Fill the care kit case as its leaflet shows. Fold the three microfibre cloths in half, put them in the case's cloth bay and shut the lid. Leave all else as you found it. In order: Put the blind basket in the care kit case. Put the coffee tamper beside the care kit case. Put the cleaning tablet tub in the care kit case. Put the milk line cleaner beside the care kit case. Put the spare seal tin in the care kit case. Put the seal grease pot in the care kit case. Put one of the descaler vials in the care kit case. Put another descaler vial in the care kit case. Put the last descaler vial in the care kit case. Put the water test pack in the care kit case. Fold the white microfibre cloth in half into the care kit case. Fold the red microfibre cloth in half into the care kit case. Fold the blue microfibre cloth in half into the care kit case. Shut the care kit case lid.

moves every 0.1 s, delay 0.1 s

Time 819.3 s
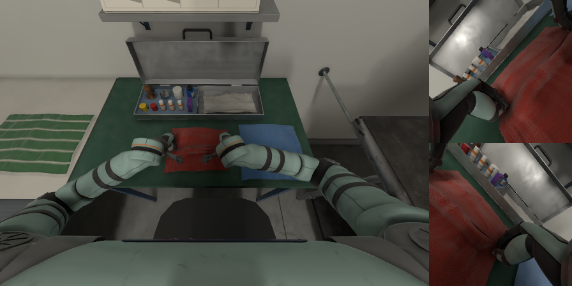C562 R511629313500600500500500600001t514536602i518549604m504550604e583603278 L461629313500600501499501400000t512458601i518456605m504455603e396603255 E500554

R500483504502500500500 L500484505501500500500t501504504i499504500m500501502
R500483507504500500500 L500483508504500500500t501501501i499504499m500504500
R500483510506500500500 L501482509506500500500t501496498i499506498m500502499
R500487507505500500500 L501487507505500500500t501496498i499505498
Lt501495498m500501499
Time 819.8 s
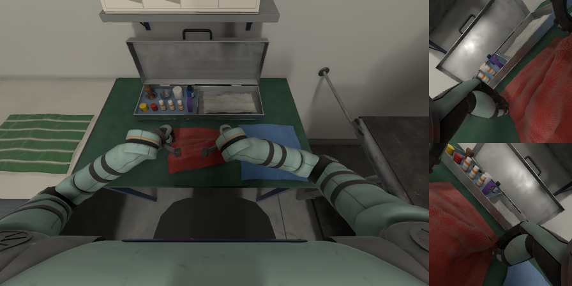C562 R511621318500600507500493600001t514536602i518549604m504550604e582602280 L461621318500600507499507400000t512463604i518457606m504456605e397602259 E500554

R501498499 L500498499
Li500504499
R500498499 L501499499t502497499m500501500
L502499499t502500500i500501499m500499500
L502499498499500500500t501505500i500494501m500497500
L503500497t501510500i501490501m500493500
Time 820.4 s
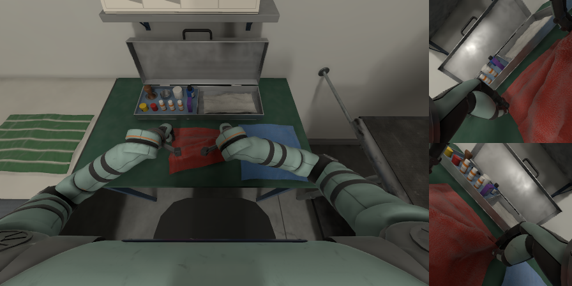C562 R511621318500600507500493600001t514536602i518549604m504550604e582602280 L461621318500600507499507400000t512464604i518457606m503456605e398602259 E500554

L504501497499500501500t501505500i500493501m500497500
L505502496t501508500i500491499m500493500
L505502496498500500500t500502500i500496499m500498500
L505503496t500507500i500491498m500493500
L505503496498500500500t500502500i500497499m500498500
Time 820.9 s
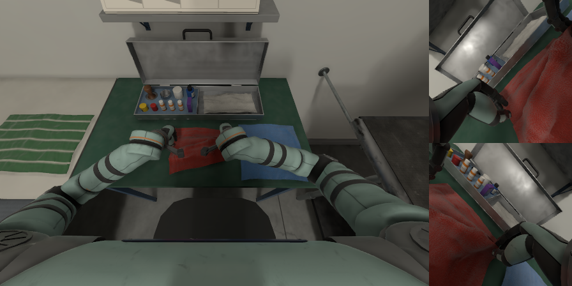C562 R511621318500600507500493600001t514536602i518549604m504550604e582602280 L463623316500600504499504400011t513473604i518450606m503448605e400604259 E500554

L505504496498500500500t500507500i500493499m500493500
L505504496t500503500i500497500m500497500
L504504497499500500500t500509500i500491500m500492500
L502505497498500500500t500504500i500496500m500497500
L502506497t500507500i500493500m500493500
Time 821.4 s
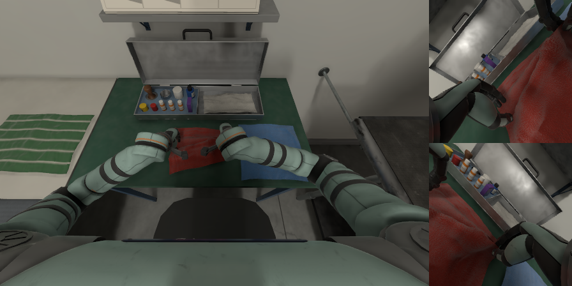C562 R511621318500600507500493600001t514536602i518549604m504550604e581602280 L465625315500600502499502400024t512479604i518442605m503442605e402606259 E500554

L501507498499500500500
L501507498
L500505499
hold
hold
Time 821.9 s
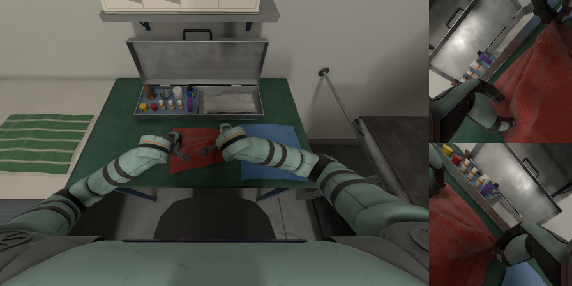C562 R511621318500600507500493600001t514536602i518549604m504550604e582602280 L466630314500600500499500400037t512485604i518436605m503435605e402606257 E500554

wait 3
L501499499
L502499499
hold
hold
L500501499t500503500i500498500m500498500
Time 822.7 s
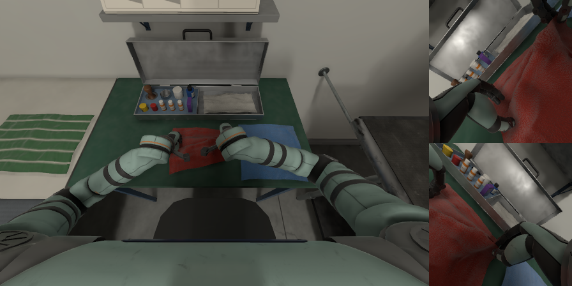C562 R511621318500600507500493600001t514536602i518549604m504550604e581602280 L466630314500600500499500400037t512486604i518436605m503435605e402606258 E500554

L500503498i500497500m500497500
L500504498t500504500i500497500
L501504499
L500503500
L500502499
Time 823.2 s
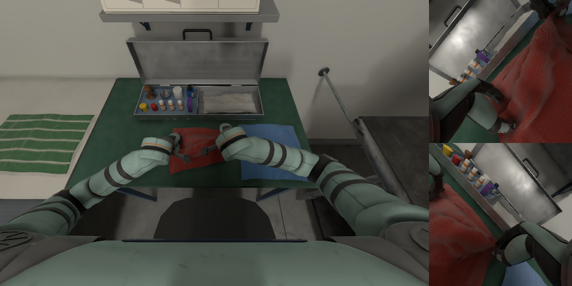C562 R511621318500600507500493600001t514536602i518549604m504550604e582602280 L466632314500600500499500400044t512489604i518433605m503432605e401606257 E500554

hold
Li500499500
Lt501499500i500500501
Lt501493500i500504500m500501500
Lt501488499i500507500m500503500
L500501499t501483497i500511498m500505499
Lt501484497i499512498m500507499
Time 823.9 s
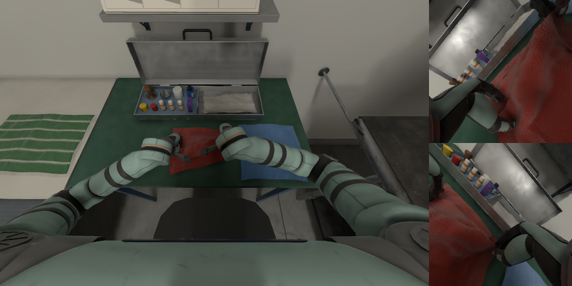C562 R511621318500600507500493600001t514536602i518549604m504550604e581602281 L466632314500600500499500400039t513485604i518433605m503433605e401606257 E500554

Li499511498m500506499
Lt500498500i500506499m500504500
Lt500502501i500502500
Lt499507502i500497501m500501501
Lt499511502i500494502m500500501
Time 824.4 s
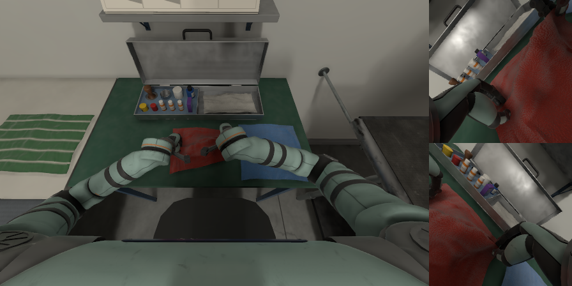C562 R511621318500600507500493600001t514536602i518549604m504550604e581602281 L466633314500600500499500400018t514472602i517445604m503438604e401606256 E500554

Lt499511502i500493501m500499501
Lt500509501i501493501
Lt500507501i501493501
Lt500507501
Li500495501m500499501
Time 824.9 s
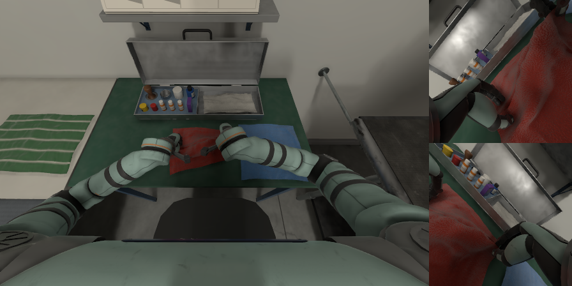C562 R511621318500600507500493600001t514536602i518549604m504550604e581602281 L466632314500600500499500400032t513483604i518438605m503437605e401606257 E500554

Lt500502501i500499501m500501501
Lt500501500
Lt500499500i500501500
Lt501488498i500507498m500504499
Lt501479495i500513497m500507498
Lt502475493i499516496m500508498
Lt502478492i499514496m500510498
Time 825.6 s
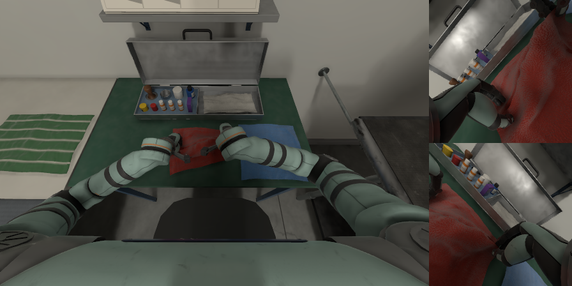C562 R511621318500600507500493600001t514536602i518549604m504550604e581602281 L466633314500600500499500400015t513471603i518447604m503440604e401606257 E500554

Lt501490497i500507498
Lt500495499i500505499
Lt500499500i500503500m500502501
hold
Lt500502501i500502500
